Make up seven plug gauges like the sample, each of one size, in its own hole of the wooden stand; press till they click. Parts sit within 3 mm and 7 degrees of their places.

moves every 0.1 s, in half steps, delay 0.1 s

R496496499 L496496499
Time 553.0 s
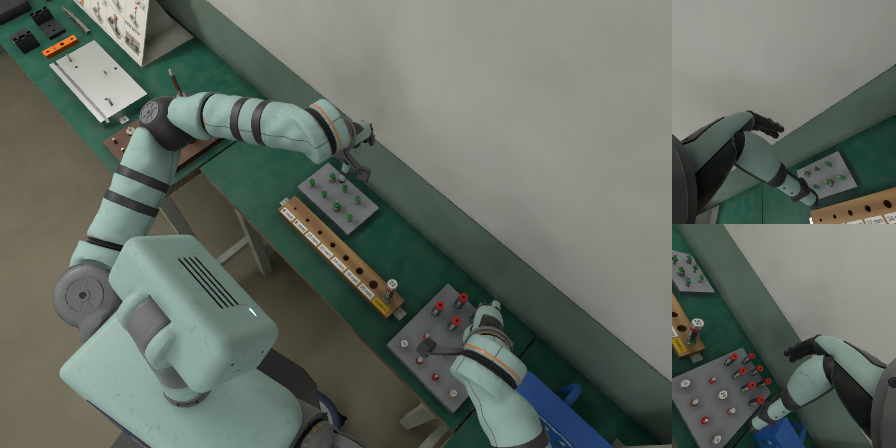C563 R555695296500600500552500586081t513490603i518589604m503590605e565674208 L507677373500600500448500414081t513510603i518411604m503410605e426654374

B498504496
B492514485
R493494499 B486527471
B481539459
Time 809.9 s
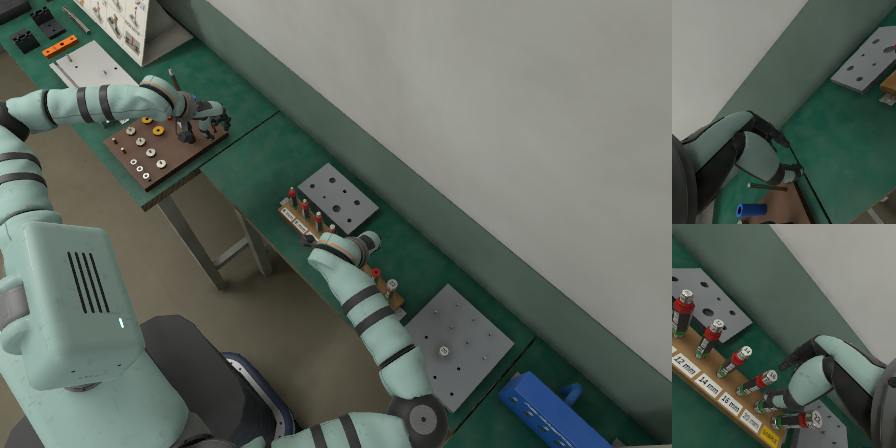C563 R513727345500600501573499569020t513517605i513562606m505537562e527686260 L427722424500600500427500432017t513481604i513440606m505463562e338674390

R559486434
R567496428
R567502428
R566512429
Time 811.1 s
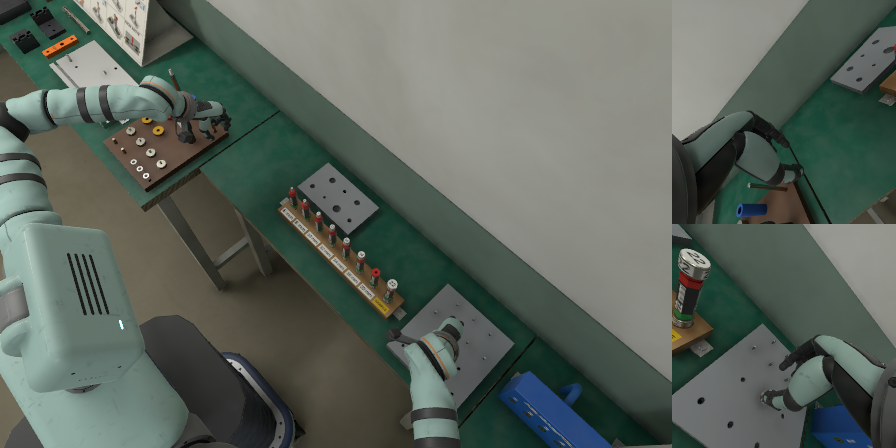C563 R553741303500600501573500569022t512516605i513563606m505537562e526685214 L427722424500600500427500432017t513481604i513440606m505463562e338674390

R512530486
R500520496
R498506499
hold
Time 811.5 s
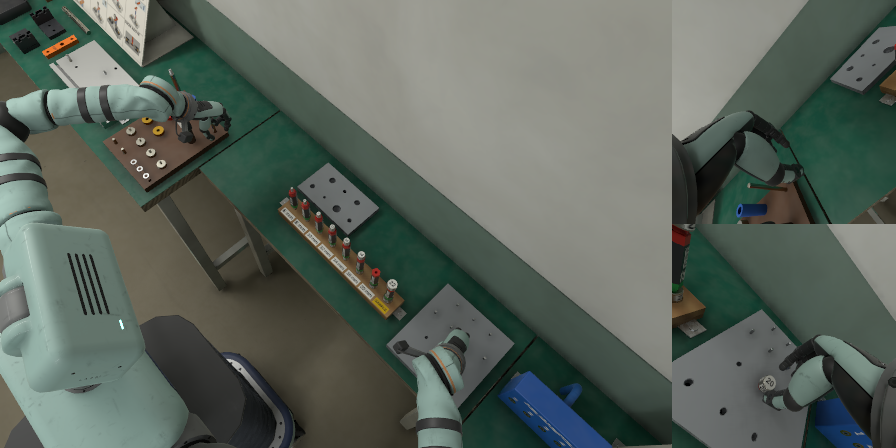C563 R556746300500600501573500569022t512516605i513563606m505537562e525687211 L427722424500600500427500432017t513481604i513440606m505463562e338674390

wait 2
R498498499
R497498501
R497498501
hold
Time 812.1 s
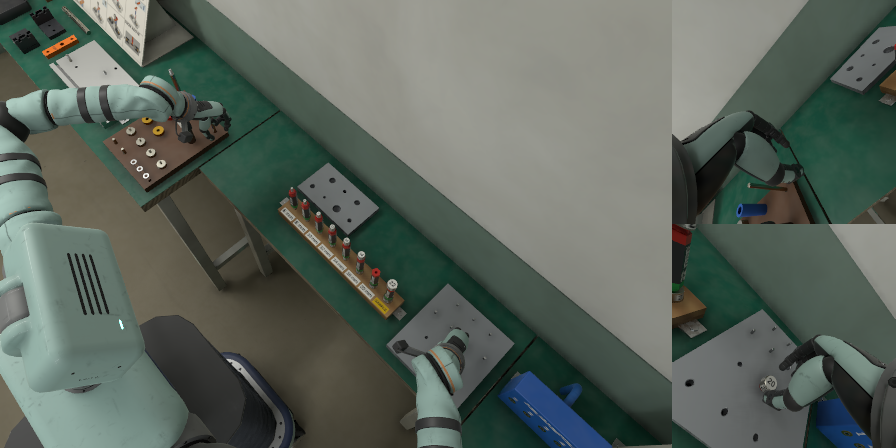C563 R555747300500600501573500569022t512516605i513563606m505537562e525687211 L427722424500600500427500432017t513481604i513440606m505463562e338674390

hold
R499514497
R497530496t500501500i500499500e502512508
R496522498
R498506499
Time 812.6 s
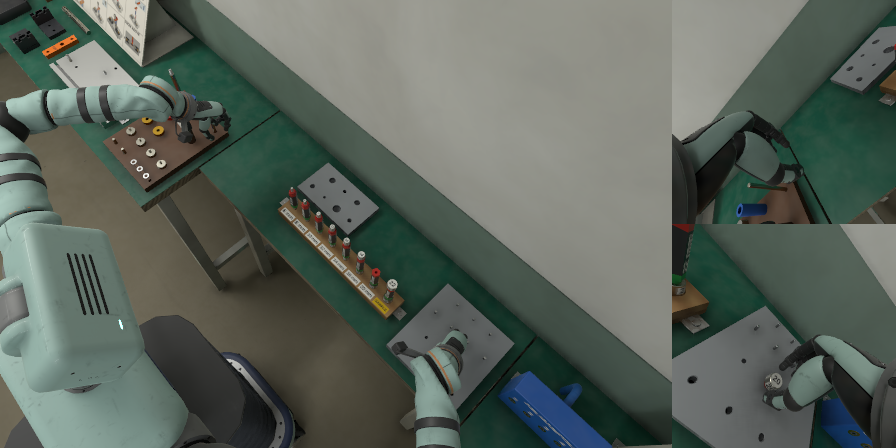C563 R555750300500600501573500569021t512516604i513563606m505537562e525688212 L427722424500600500427500432017t513481604i513440606m505463562e338674390

Rt500501500
hold
Rt500503500i500496500
Rt500505500i500494500
Rt500505500i500494500
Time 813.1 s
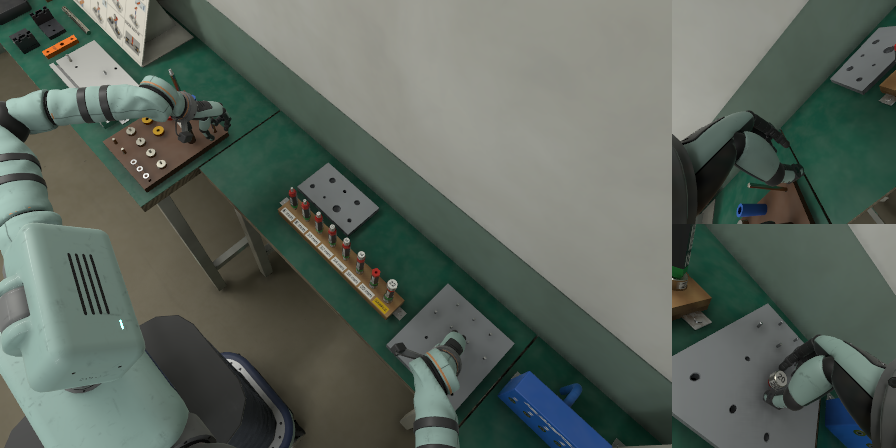C563 R555752300500600501573499569019t513517605i513561606m505537562e525689212 L427722424500600500427500432017t513481604i513440606m505463562e338674390

Rt500505500i500493500
Rt500504500i500493500
Rt500504500i500493500
Rt500501500i500496499
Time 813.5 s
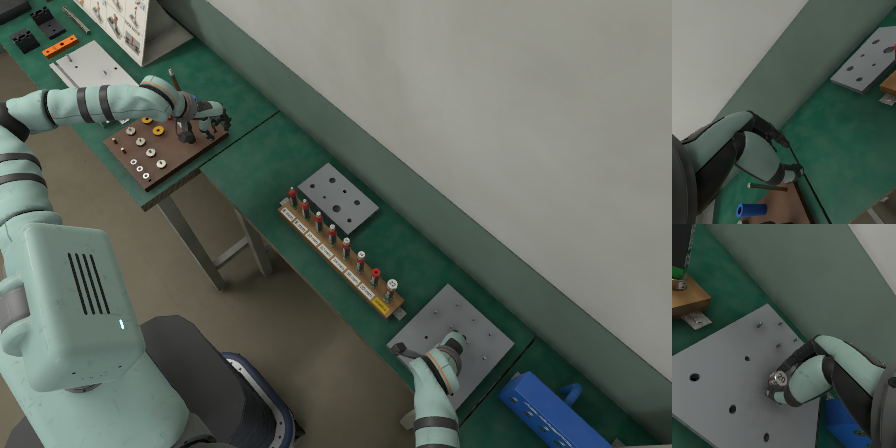C563 R555752300500600501573499569010t513523605i513554606m505537562e525689212 L427722424500600500427500432017t513481604i513440606m505463562e338674390

Rt500505498i501493497
Rt501510497i502490496m500500497
Rt501512496i502489496
hold
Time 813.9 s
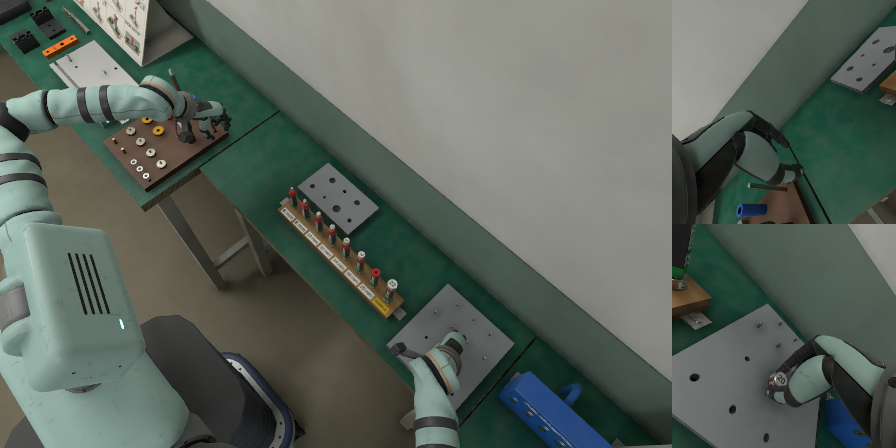C563 R555752300500600501573500569008t513523604i513551605m505537561e525689212 L427722424500600500427500432017t513481604i513440606m505463562e338674390

Rt501511497m500500497
hold
Rm500500497
hold
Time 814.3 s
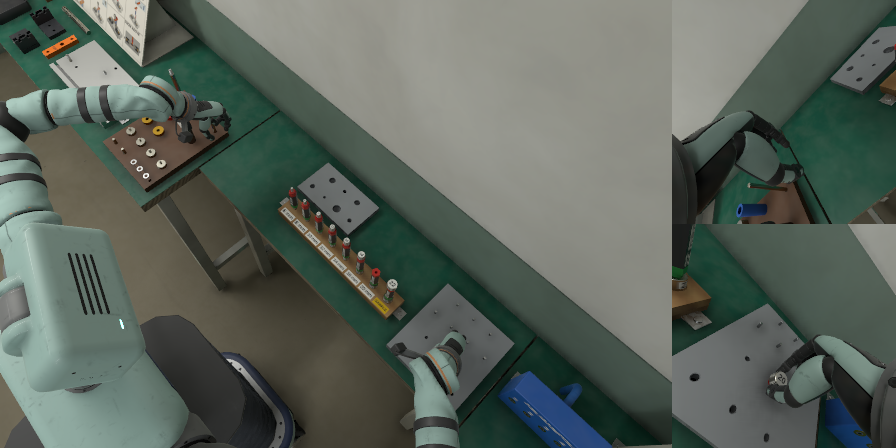C563 R555752300500600501573499569008t513524604i513551605m506537556e525689212 L427722424500600500427500432017t513481604i513440606m505463562e338674390

Rm500500498
hold
Rm500500498
R499494497
hold
Rm500501499
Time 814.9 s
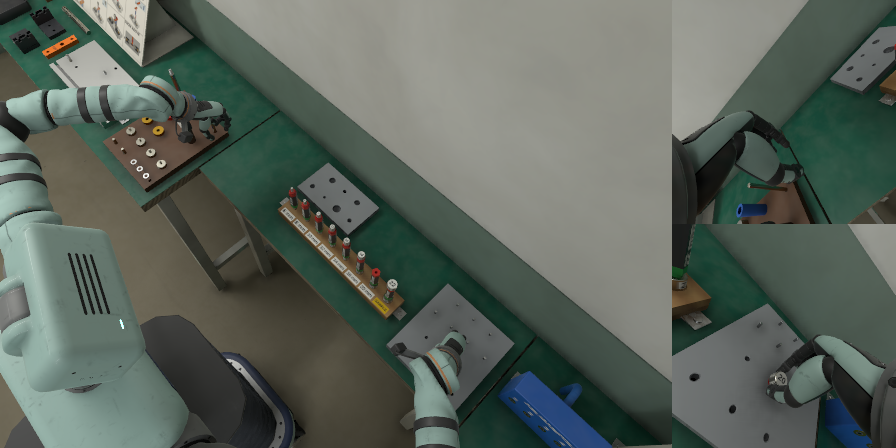C563 R555751300500600501573499569008t513524604i513551605m506537554e525689212 L427722424500600500427500432017t513481604i513440606m505463562e338674390

hold
hold
R498480499
R498460499
R492444502
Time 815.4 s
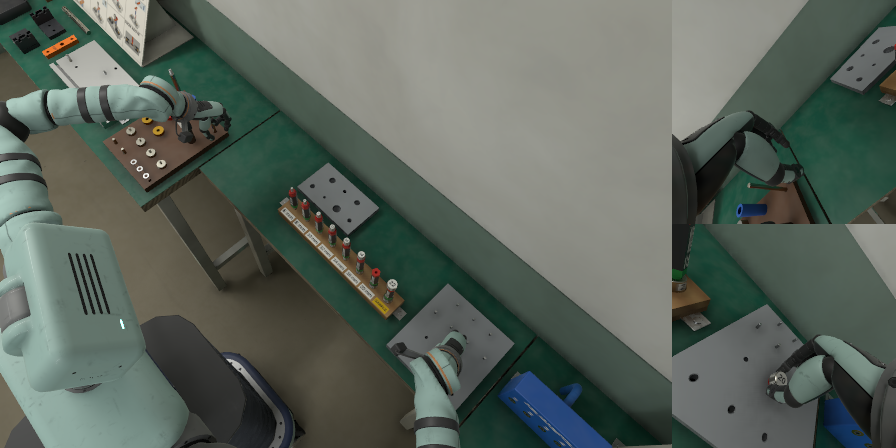C563 R555750300500600501573499569008t513524604i513551605m506538553e525688212 L427722424500600500427500432017t513481604i513440606m505463562e338674390

R483434514
R466430533
R449430552
R441432561
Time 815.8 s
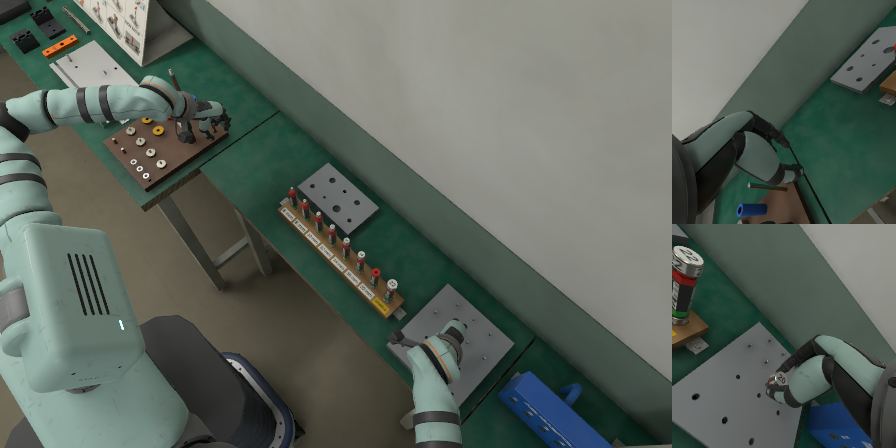C563 R550735306500600501573499569008t513524604i513551605m506538553e527682216 L427722424500600500427500432017t513481604i513440606m505463562e338674390

R436432565
R436434565
R434440566
R429456570
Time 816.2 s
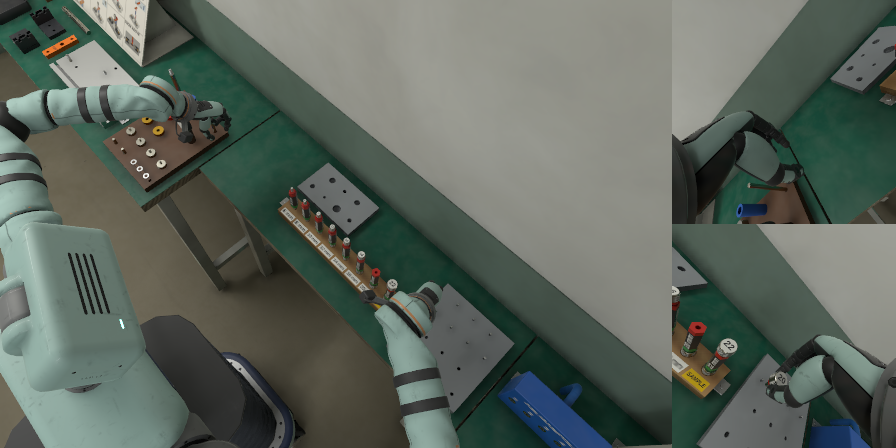C563 R536721320500600501573499569008t513524604i513551605m506538553e530680232 L427722424500600500427500432017t513481604i513440606m505463562e338674390

R428478572
R436502565
R449522552
R470534529
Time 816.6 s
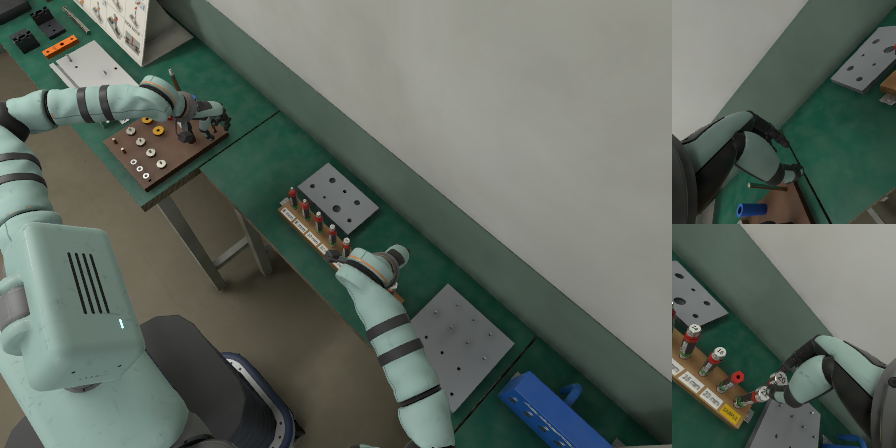C563 R523718334500600500573500569008t513524604i513551605m506538553e530680247 L427722424500600500427500432017t513481604i513440606m505463562e338674390

R489536508
R499526497
R500510496
hold
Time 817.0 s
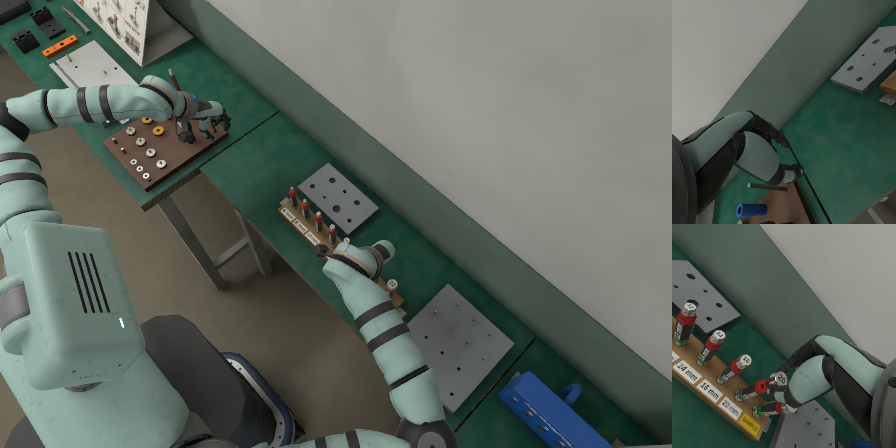C563 R519725339500600501573500569008t513524604i513551605m506538553e529684252 L427722424500600500427500432017t513481604i513440606m505463562e338674390

hold
hold
hold
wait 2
R502496496
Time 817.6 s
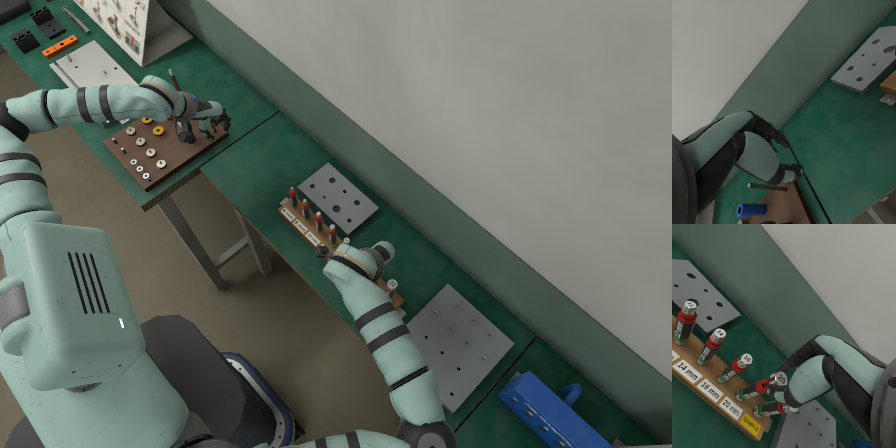C563 R519725339500600501573500569008t513524604i513551605m506538553e529684252 L427722424500600500427500432017t513481604i513440606m505463562e338674390

hold
hold
hold
R499502497
R498506499
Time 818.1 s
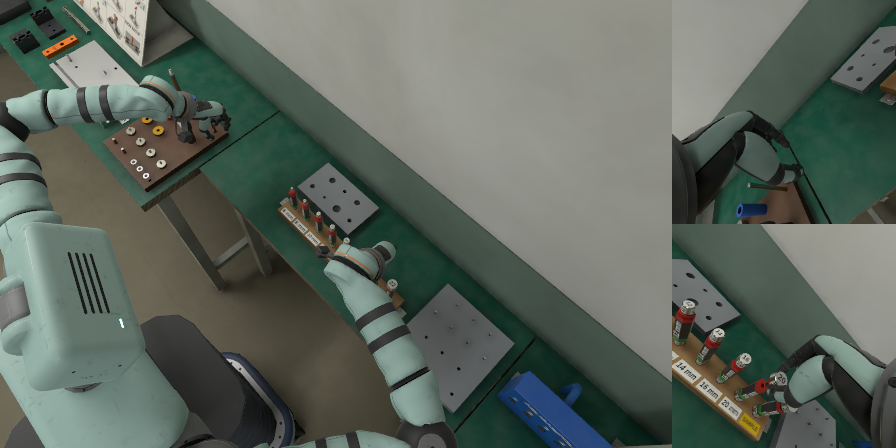C563 R520726339500600501573499569008t513524604i513551605m506538553e529684251 L427722424500600500427500432017t513481604i513440606m505463562e338674390

R498506499
R499506497
R499506497
R499504497
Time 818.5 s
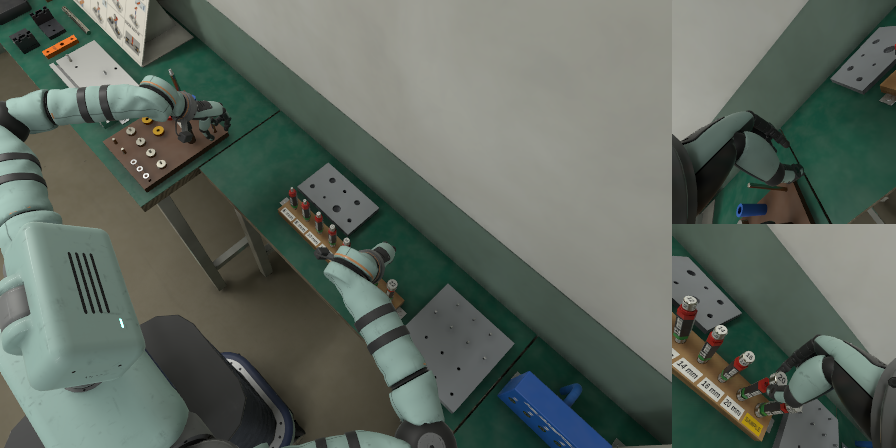C563 R519728339500600501573500569008t513524604i513551605m506538553e529685251 L427722424500600500427500432017t513481604i513440606m505463562e338674390

R499502497
hold
hold
hold
R499504497
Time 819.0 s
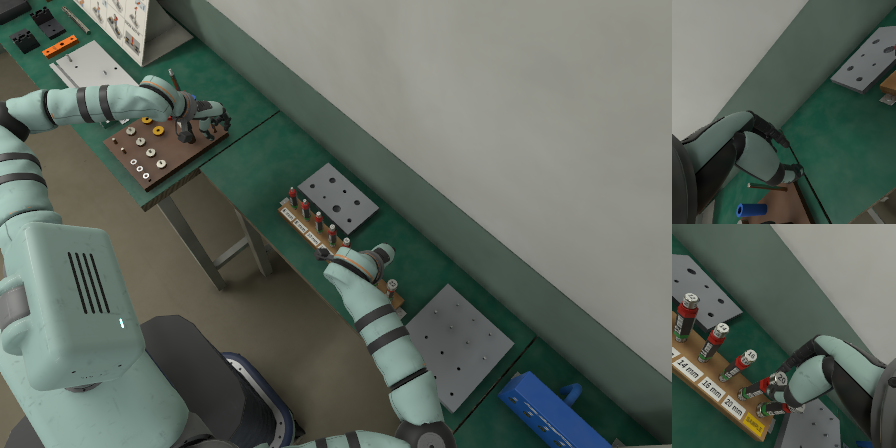C563 R519729339500600501573499569008t513524604i513551605m506538553e529686251 L427722424500600500427500432017t513481604i513440606m505463562e338674390

R499510497t501508498i501492498
Rt500503499i500497499
R500500496t500499500i500501500
Rt500499500i500501500
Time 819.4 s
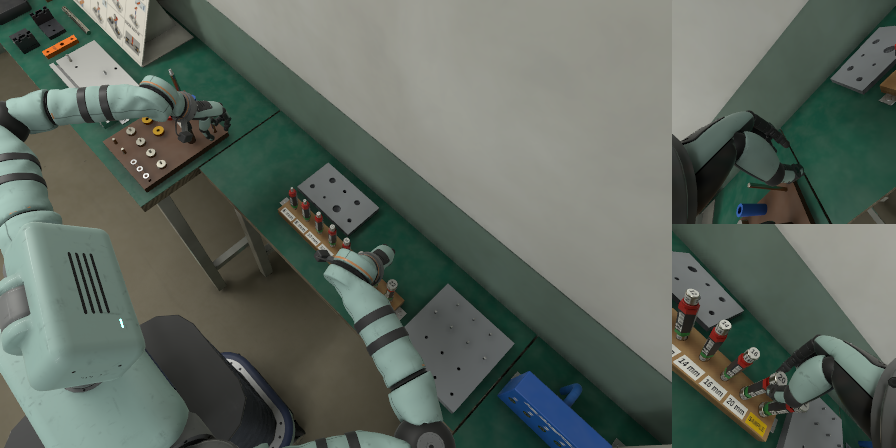C563 R519730339500600501573500569009t513523604i513552606m506538553e529687251 L427722424500600500427500432017t513481604i513440606m505463562e338674390

Rt500498500i500502500
Rt500498500i500502500
Rt500494500i500507500m500500501
Rt500493500i500509500m500501503
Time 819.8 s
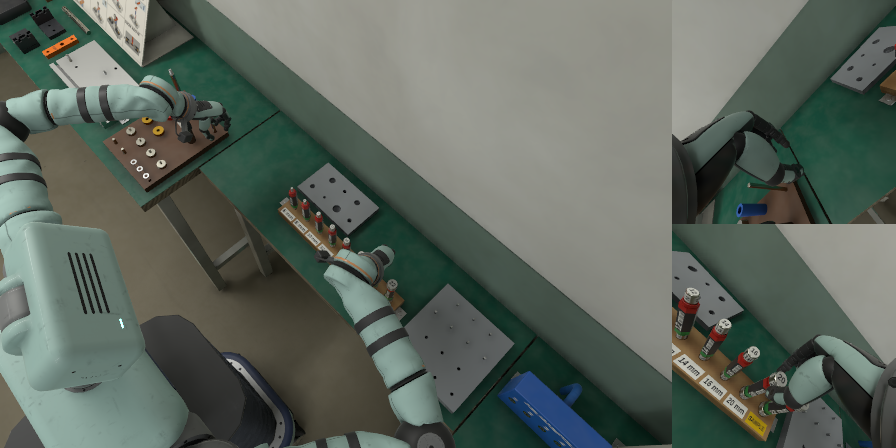C563 R519731338500600501573500569012t513521604i513554606m506538553e529687251 L427722424500600500427500432017t513481604i513440606m505463562e338674390

Rt500496500m500498506
Rm500499506
Rm500499505
Rm500500504
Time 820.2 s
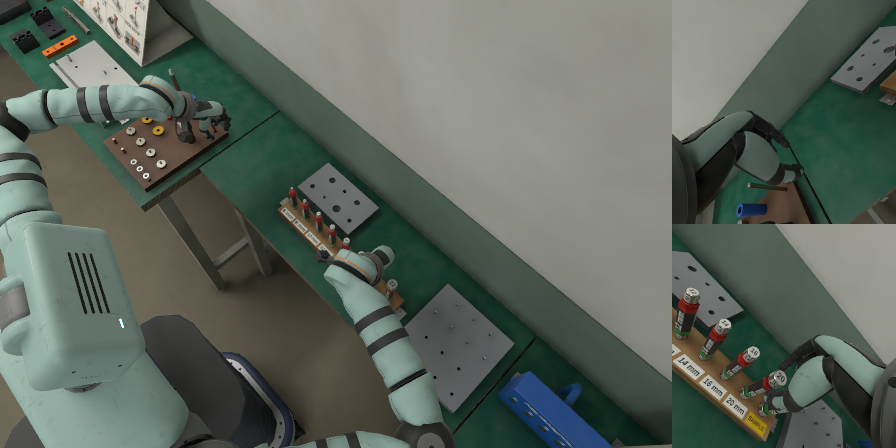C563 R519731338500600501573500569021t513516604i513563606m506537559e529687251 L427722424500600500427500432017t513481604i513440606m505463562e338674390

hold
hold
R498500499
R496508498
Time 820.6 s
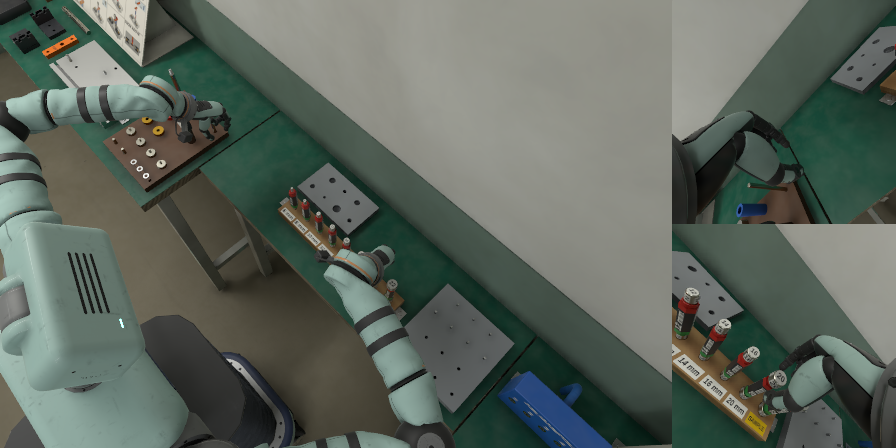C563 R519731339500600501573499569021t513516604i513563606m506537562e529687251 L427722424500600500427500432017t513481604i513440606m505463562e338674390

R496518498
R496520500
R496516500
R496512498
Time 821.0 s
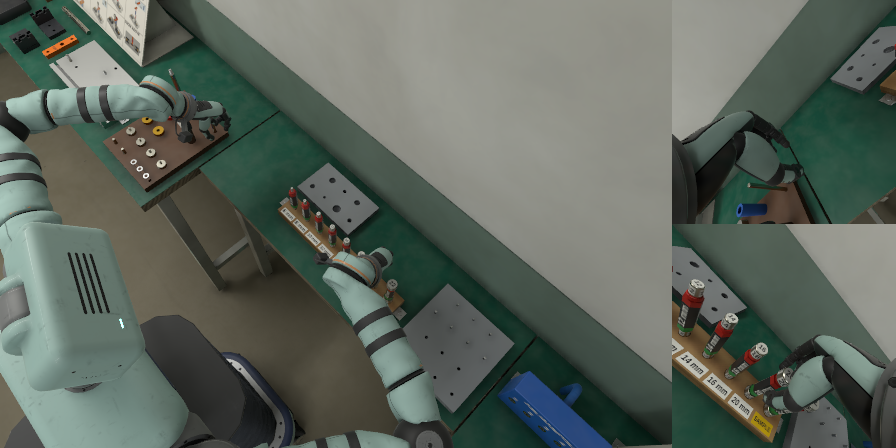C563 R519734339500600501573499569021t513516604i513563606m506537561e529689252 L427722424500600500427500432017t513481604i513440606m505463562e338674390

R497514496m499500502
R499514497
R499512497
R497498496m500500505
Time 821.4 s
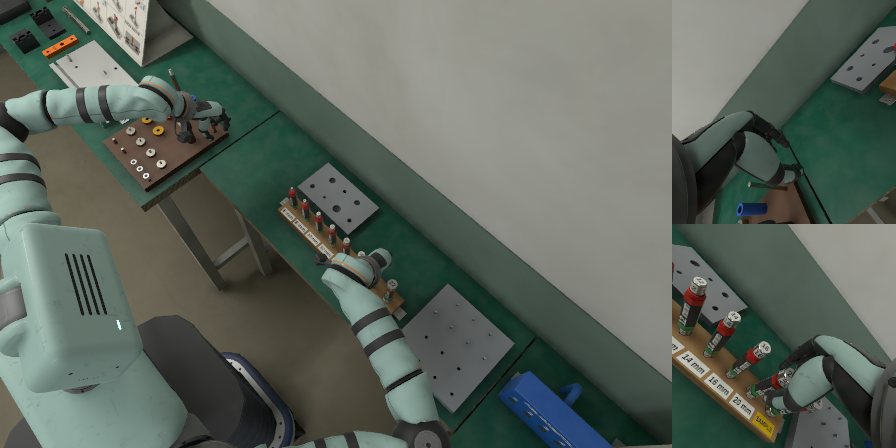C563 R519735339501600501573499569021t513516604i513563606m505536559e529690252 L427722424500600500427500432017t513481604i513440606m505463562e338674390

R497486496
R503478495m500500504
R508474490t500502501i500498500m500500501
R505480491t500503500i500495499m500500498
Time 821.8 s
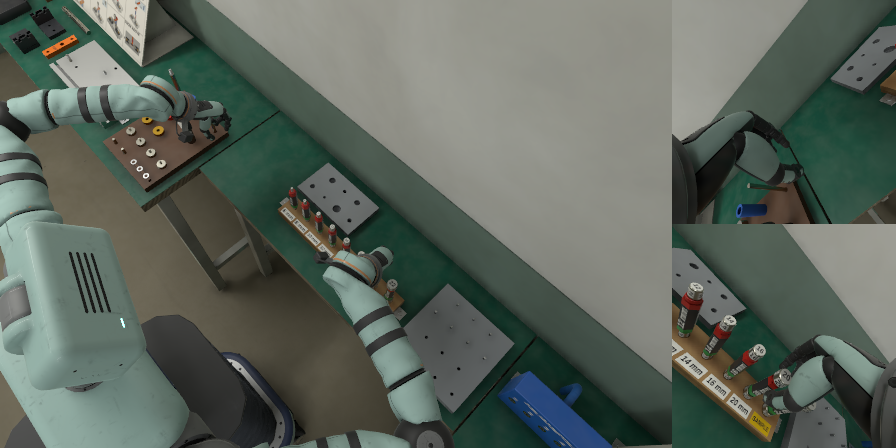C563 R519732339500600501573499569021t513516604i513563606m505536564e529689252 L427722424500600500427500432017t513481604i513440606m505463562e338674390

R500488496t500501500i500498500m500500499
Rm500500499
hold
Rt500502500i500497500
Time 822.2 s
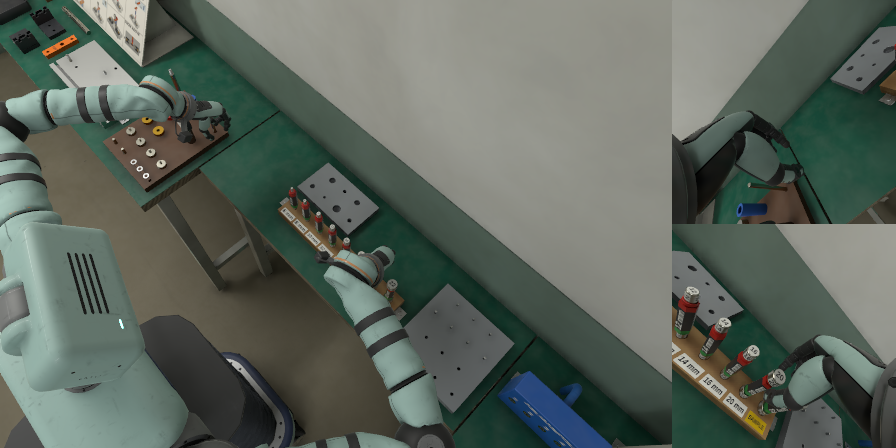C563 R519731338500600501573500569019t513517604i513561606m505536562e529687251 L427722424500600500427500432017t513481604i513440606m505463562e338674390

Rt500505500i500494500
hold
Rt500504500i500494500
Rt500504500i500494500
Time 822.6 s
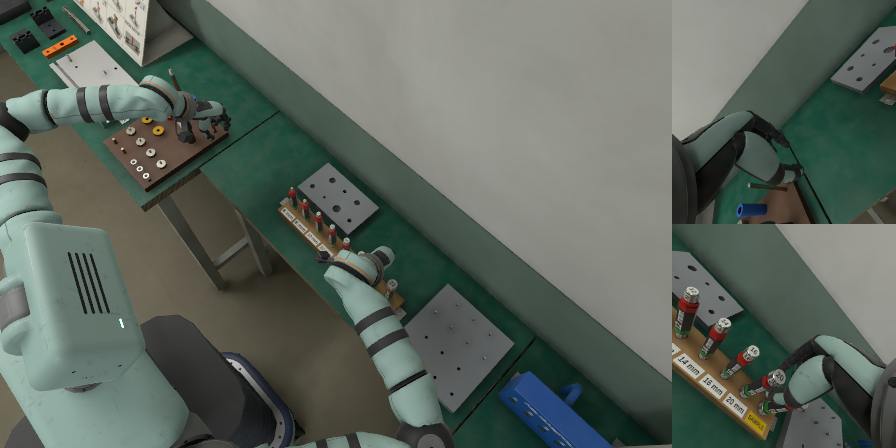C563 R519730338500600501573499569012t513522604i513556606m505536562e529687251 L427722424500600500427500432017t513481604i513440606m505463562e338674390

Rt500504500i500494500
Rt500502500i500497500
Rt500503499i500495498
Rt500507498i501491497m500500498
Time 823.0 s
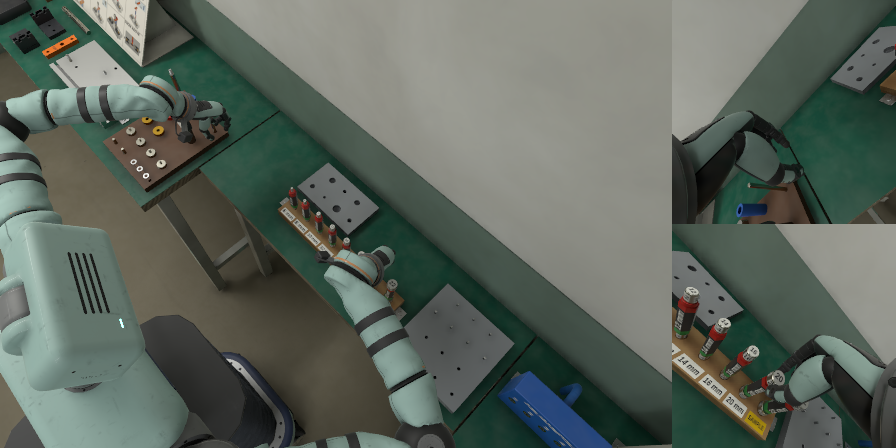C563 R519730338500600501573499569009t513523605i513552606m505536562e529687251 L427722424500600500427500432017t513481604i513440606m505463562e338674390

Rt501511497i502489496m500500497
R499496497
R499492497t501512497i502489497m500500497
R499488497
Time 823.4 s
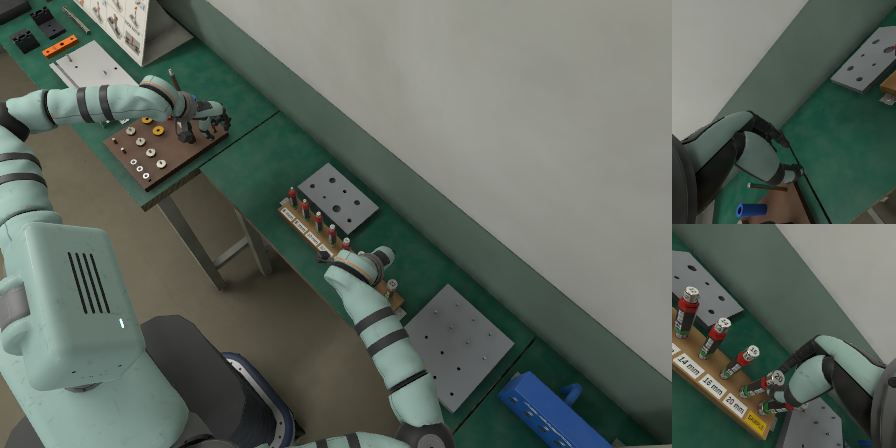C563 R519730338500600501573500569007t513524604i513551605m505536559e529687251 L427722424500600500427500432017t513481604i513440606m505463562e338674390

R499488497m500500497
R499490497
hold
R499494497t501511497i501489496m500500497
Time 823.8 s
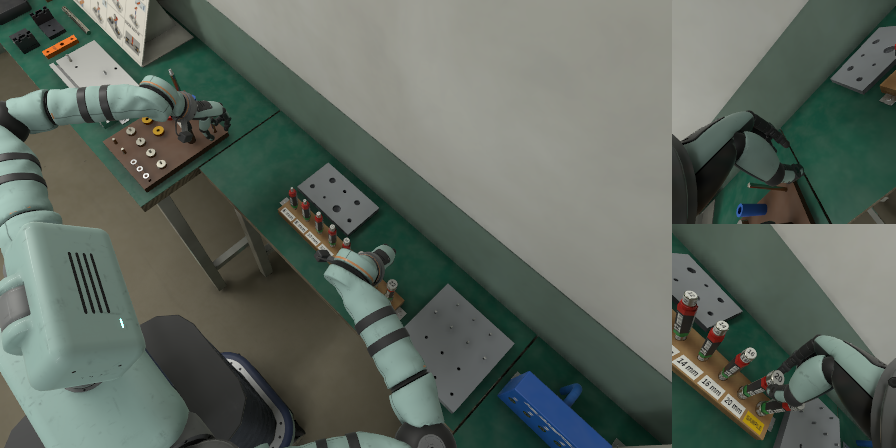C563 R520729338500600501573499569007t513524604i514551606m505536557e529686251 L427722424500600500427500432017t513481604i513440606m505463562e338674390

hold
hold
hold
R501502498m500501499
R502508496t501509498i502492498
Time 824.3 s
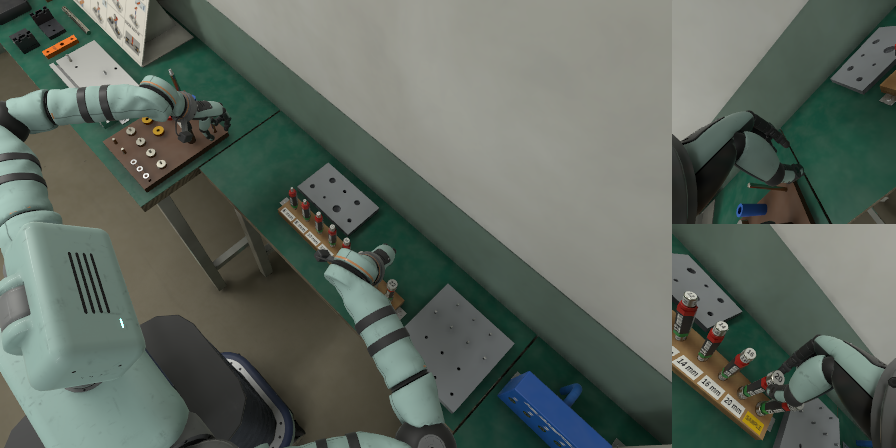C563 R520729338500600501573499569007t513524604i513551606m505537554e529686251 L427722424500600500427500432017t513481604i513440606m505463562e338674390

Rt500503499i500497499m501500500
Rt500499500i500501500m500499501
Rt500499500
Rt500498500i500501500
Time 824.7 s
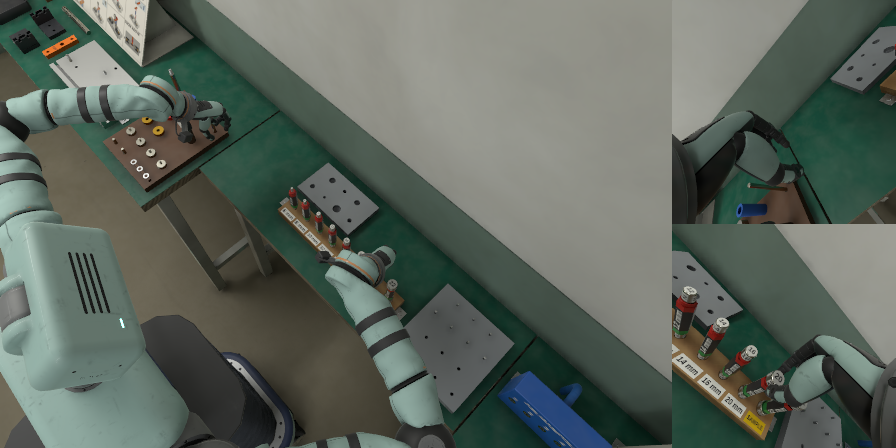C563 R520730338500600501573500569009t513523605i513552606m506537554e529687251 L427722424500600500427500432017t513481604i513440606m505463562e338674390

Rt500498500i500502500
Rt500495500i499507500m500500501
Rt500492500i500510500m500500502
Rt500495500m500500506
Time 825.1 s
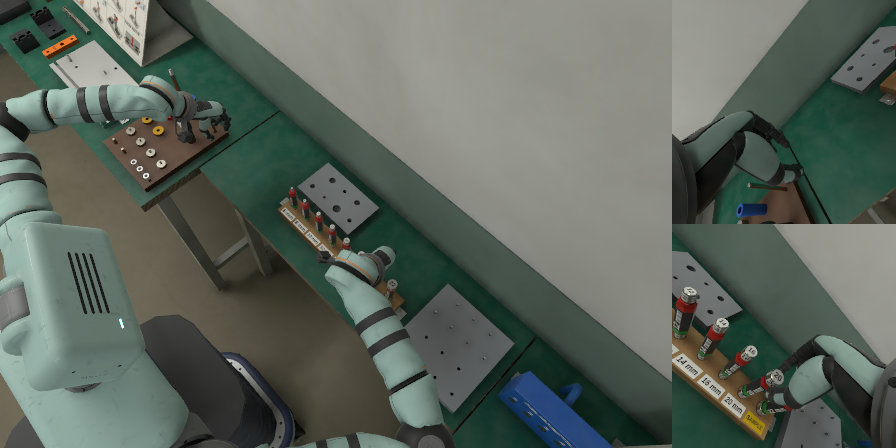C563 R520730338500600501573499569015t513519605i513557606m505536555e529687251 L427722424500600500427500432017t513481604i513440606m505463562e338674390

hold
Rm500500505
hold
hold
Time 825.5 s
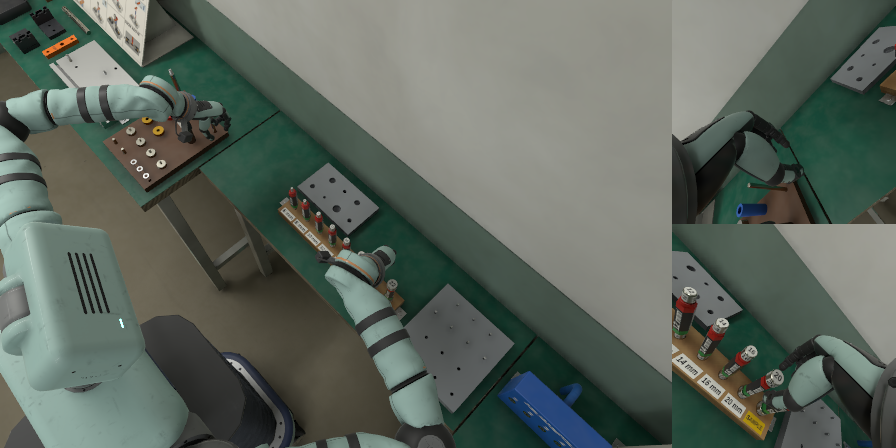C563 R520730338500600501573500569022t512515605i513563606m505536561e529687251 L427722424500600500427500432017t513481604i513440606m505463562e338674390

hold
R499476497
R498452495
R498434487
R498424474
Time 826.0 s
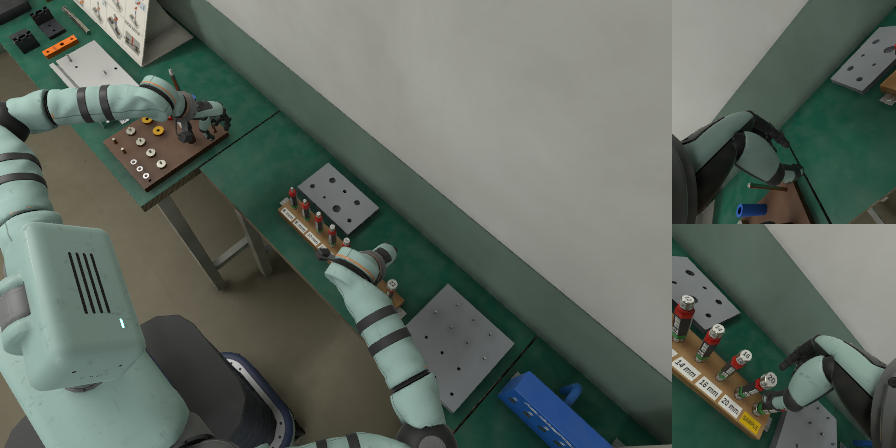C563 R520725338500600501573499569022t512515605i513563606m505536562e529684250 L427722424500600500427500432017t513481604i513440606m505463562e338674390

R497430443
R497442414
R496448400
R495452397
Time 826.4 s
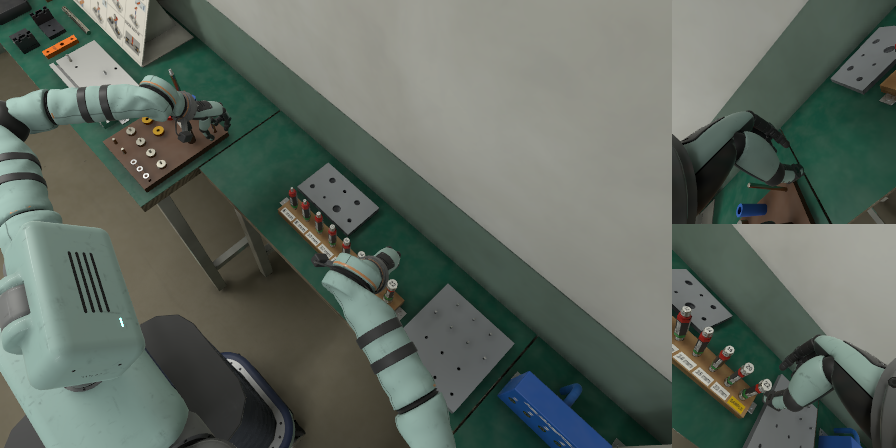C563 R519711327500600502573499569022t512515605i513563606m505536562e530674240 L427722424500600500427500432017t513481604i513440606m505463562e338674390

R496462404
R496474416
R497500443497500501500
R499524472
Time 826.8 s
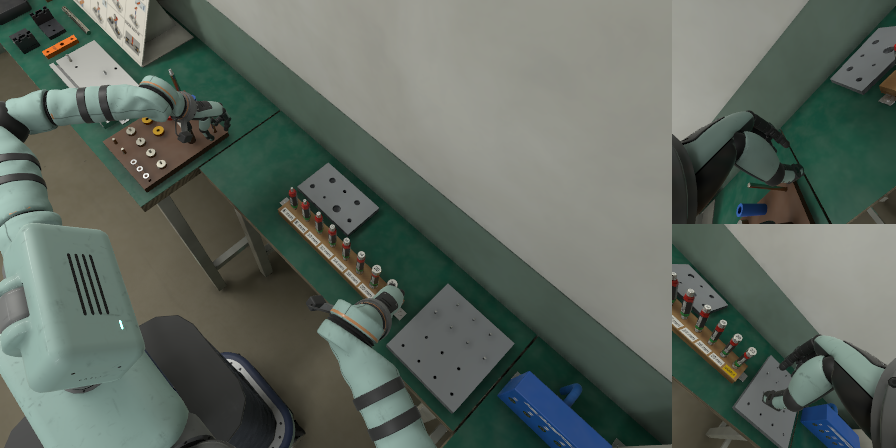C563 R518703306500600502573498569022t512515605i513563606m505536562e525666218 L427722424500600500427500432017t513481604i513440606m505463562e338674390

R501520489
R499506497
hold
hold
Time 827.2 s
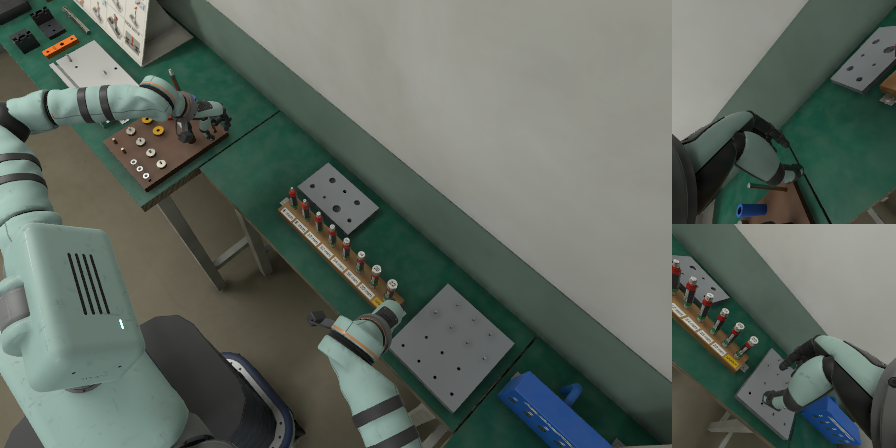C563 R518706303500600501573499569022t512515605i513563606m505536562e524667214 L427722424500600500427500432017t513481604i513440606m505463562e338675390

hold
hold
hold
hold
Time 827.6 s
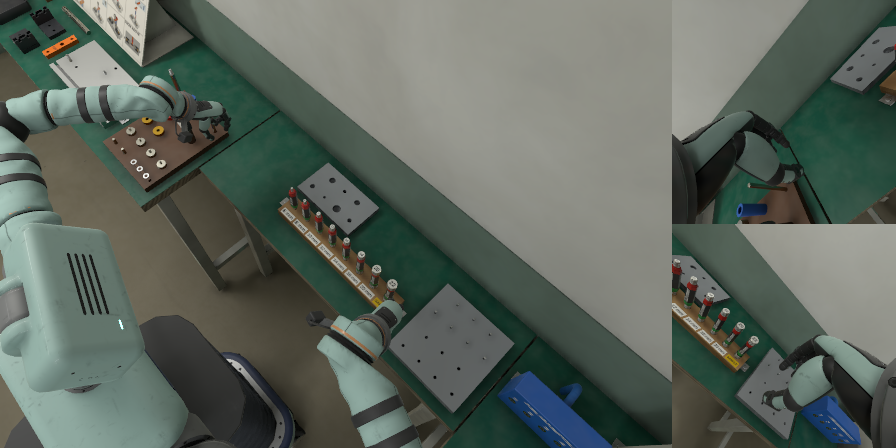C563 R518706302500600501573499569022t512515605i513563606m505536562e524667214 L427722424500600500427500432017t513481604i513440606m505463562e338674390

hold
hold
hold
hold
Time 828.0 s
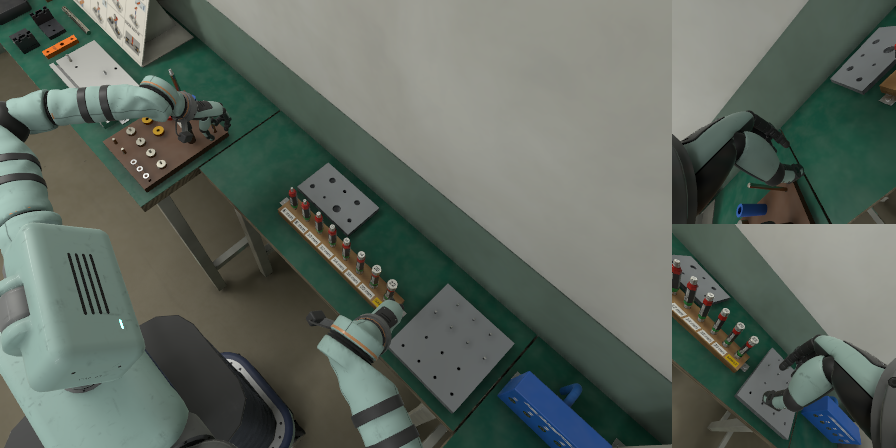C563 R518706302500600501573499569022t512515605i513563606m505536562e524667214 L427722424500600500427500432017t513481604i513440606m505463562e338674390

hold
hold
hold
hold
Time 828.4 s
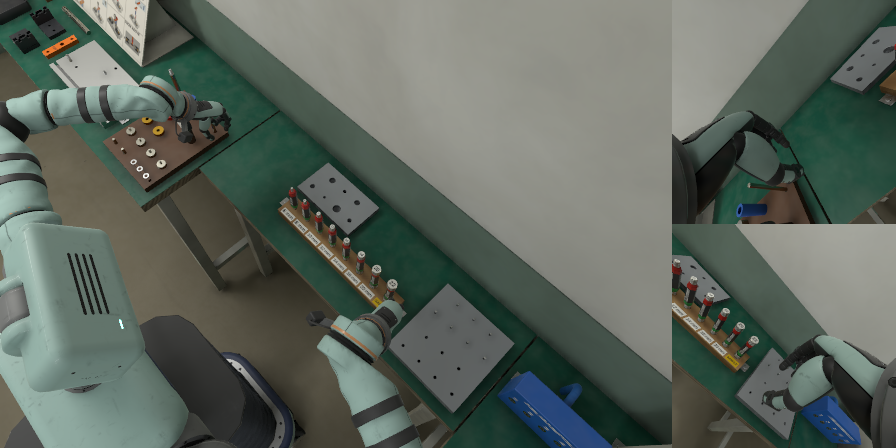C563 R518706302500600501573499569022t512515605i513563606m505536562e524667214 L427722424500600500427500432017t513481604i513440606m505463562e338674390

done
